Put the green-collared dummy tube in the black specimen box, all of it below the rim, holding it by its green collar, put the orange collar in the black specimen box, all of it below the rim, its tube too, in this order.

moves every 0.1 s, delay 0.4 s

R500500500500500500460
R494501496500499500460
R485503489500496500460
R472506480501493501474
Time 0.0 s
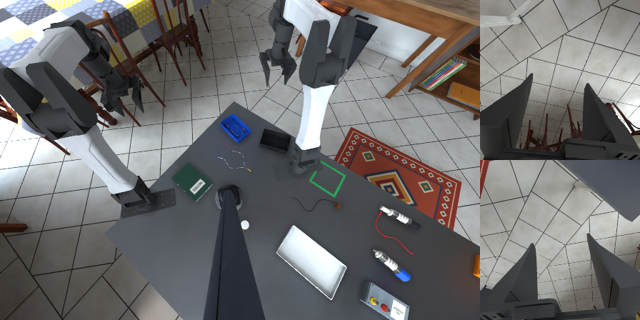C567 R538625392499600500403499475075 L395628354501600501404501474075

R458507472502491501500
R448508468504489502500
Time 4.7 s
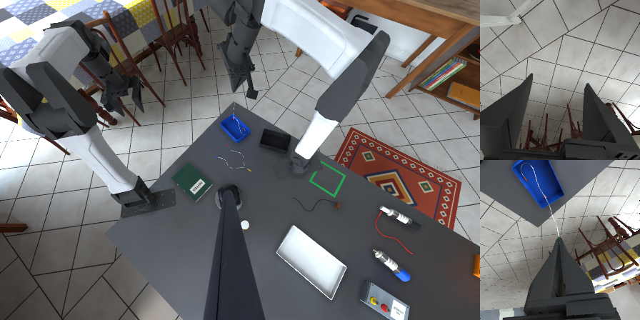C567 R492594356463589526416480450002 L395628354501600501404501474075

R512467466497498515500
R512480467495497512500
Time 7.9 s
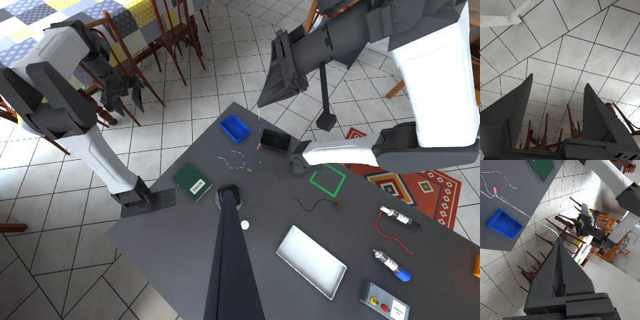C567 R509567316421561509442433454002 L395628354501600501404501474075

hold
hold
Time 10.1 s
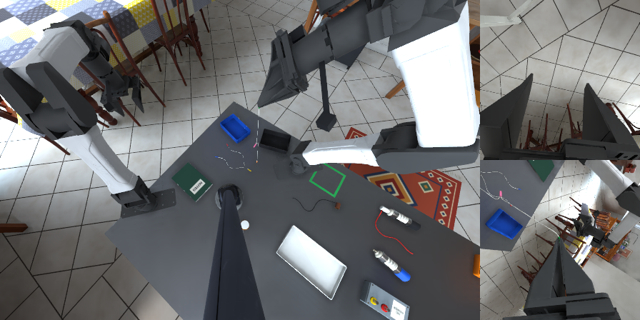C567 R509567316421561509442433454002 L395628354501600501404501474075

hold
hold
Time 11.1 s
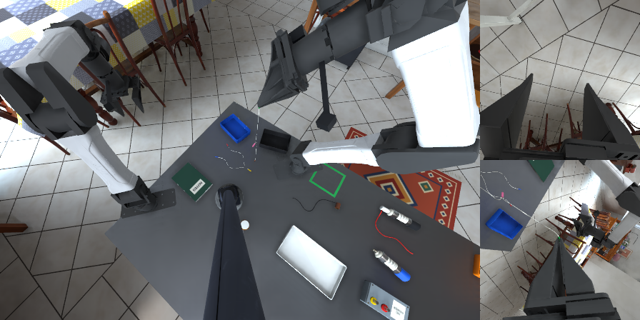C567 R509567316421561509442433454002 L395628354501600501404501474075

hold
hold
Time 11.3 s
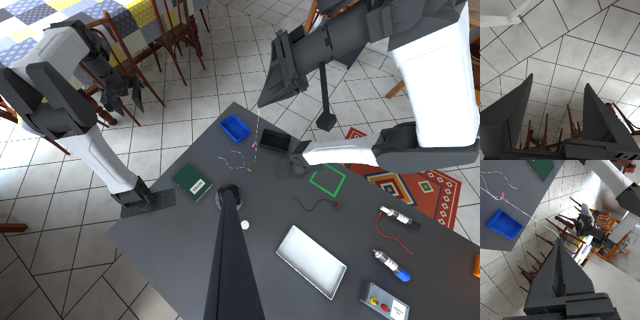C567 R509567316421561509442433454002 L395628354501600501404501474075

hold
hold
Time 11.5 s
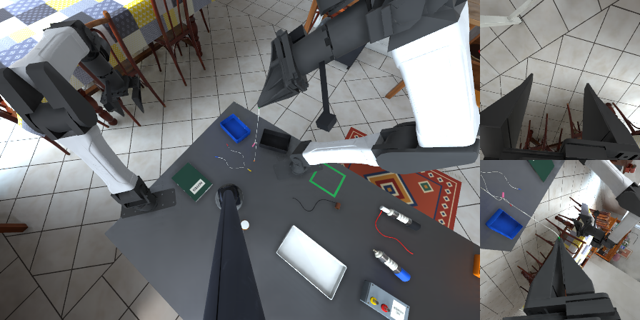C567 R509567316421561509442433454002 L395628354501600501404501474075

R503510498498500496500
R505520498499500493500
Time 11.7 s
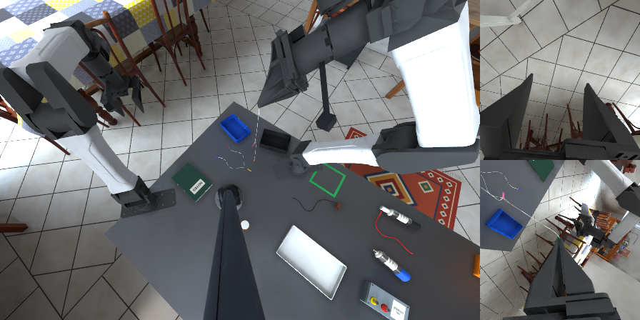C567 R509567316421561509442433454002 L395628354501600501404501474075

R507529500499501489500
R510533505501502488500
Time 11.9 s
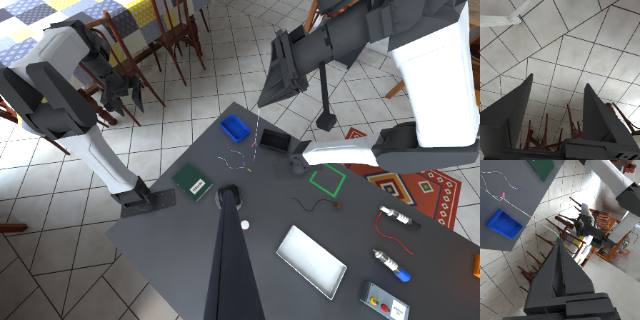C567 R509567316421561509442433454002 L395628354501600501404501474075

R515533510504504488500
R521533515508504489500
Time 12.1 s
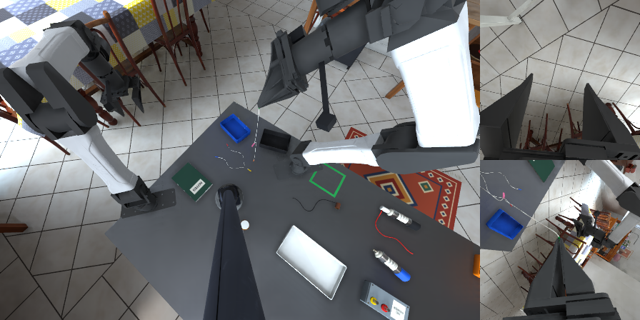C567 R509568316421561509442433454002 L395628354501600501404501474075

R528532518511505491500
R533530522513505492500
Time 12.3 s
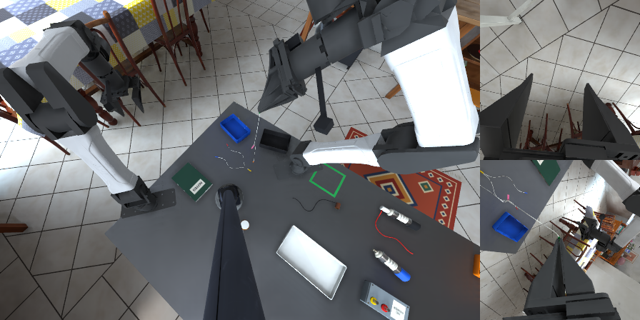C567 R510572315425565507439435455002 L395628354501600501404501474075

R536529523514505492500
R537527522514504491500
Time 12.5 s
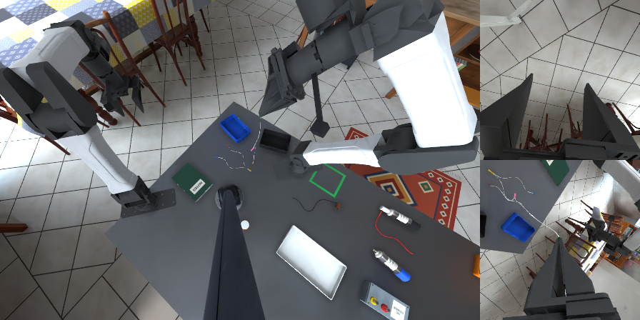C567 R511577316428569509435439456002 L395628354501600501404501474075

R534525518512502490500
R531523515510502490500
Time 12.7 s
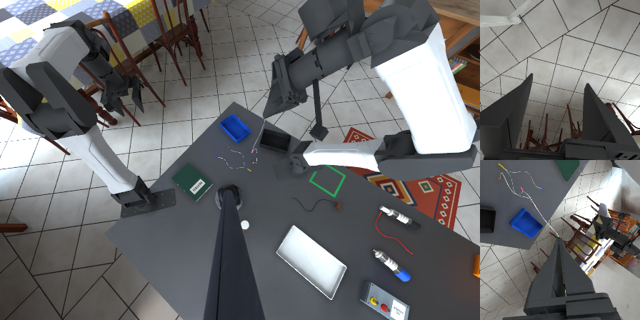C567 R515582319432571515431443456002 L395628354501600501404501474075

R528522513508502489500
R527521512507503489500
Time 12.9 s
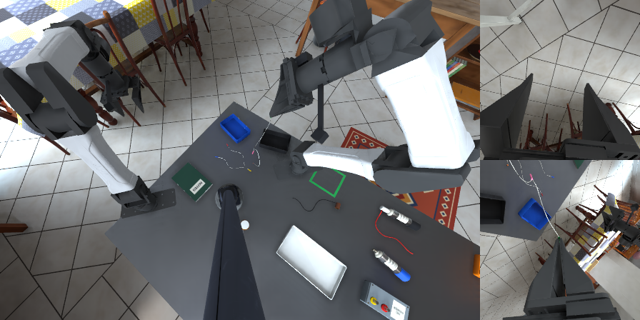C567 R521586324435572524426448457002 L395628354501600501404501474075

R527520512506505488500
R528519514506507487500
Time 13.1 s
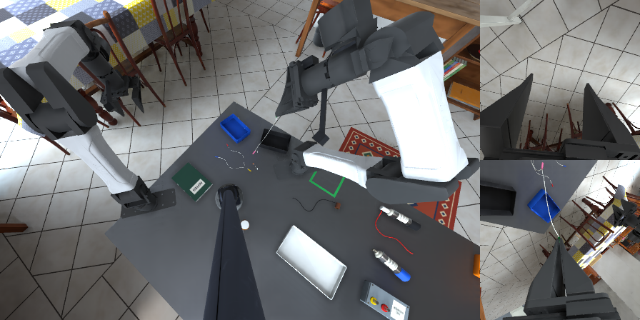C567 R526589327440574531422454457002 L395628354501600501404501474075

R528519515506508486500
R529518516506509485500
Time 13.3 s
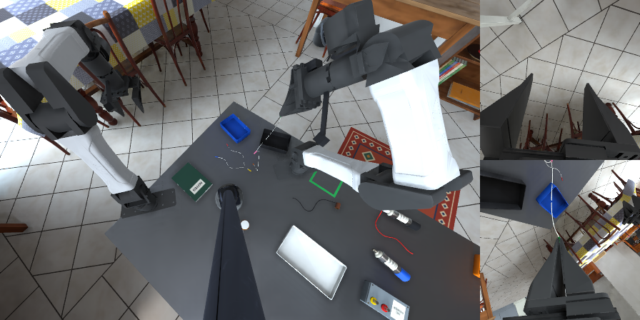C567 R530592329444575536419460458002 L395628354501600501404501474075

R527517517506509486500
R525514518506509487500
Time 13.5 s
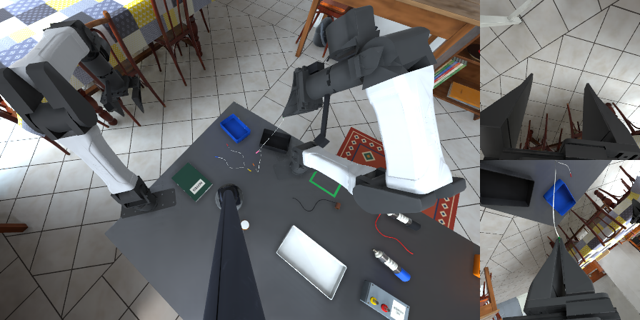C567 R533595331449577539416464460002 L395628354501600501404501474075

R518510516
R512505512
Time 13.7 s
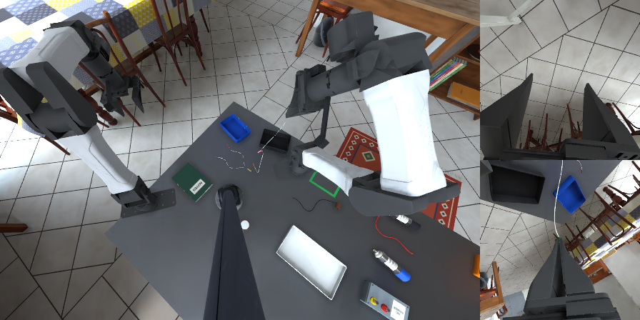C567 R537598333455579542412470463002 L395628354501600501404501474075

hold
hold
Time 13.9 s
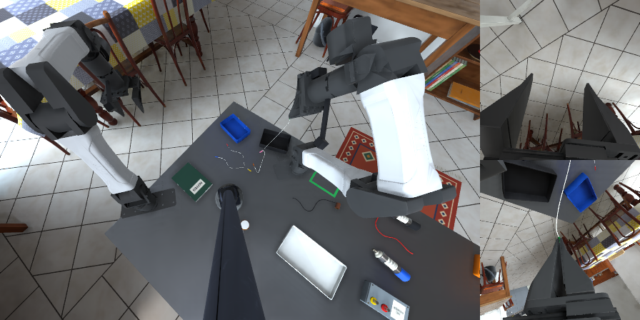C567 R540601334462581546409476467002 L395628354501600501404501474075

hold
hold
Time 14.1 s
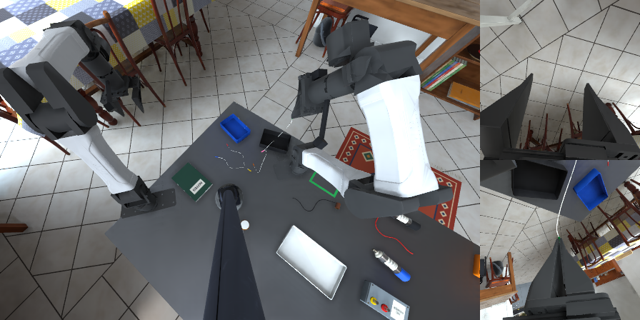C567 R543602336467582547407480469002 L395628354501600501404501474075

hold
hold
